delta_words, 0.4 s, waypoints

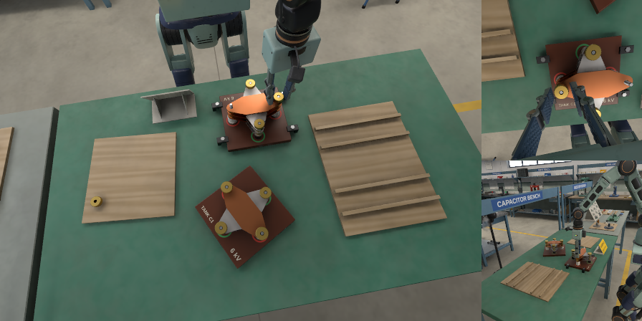R 87 490 355, 0 100 0, -95 0 -31, 37. Base. Camera 602, -3 94 33, 100 3 0

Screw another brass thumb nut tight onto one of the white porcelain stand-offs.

R right 0 ccw 54 B500500500
